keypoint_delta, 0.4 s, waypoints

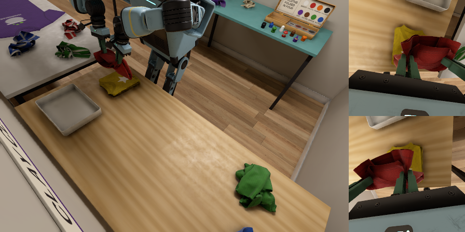R -332 616 927, 6 97 -24, -73 21 65, 8. L -237 615 845, -24 97 5, -69 -21 69, 7. Base. Camera 844, 8 78 62, 100 -10 0

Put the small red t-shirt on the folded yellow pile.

R547552556503500497496502502 L549553556497499503503501497 B500500500
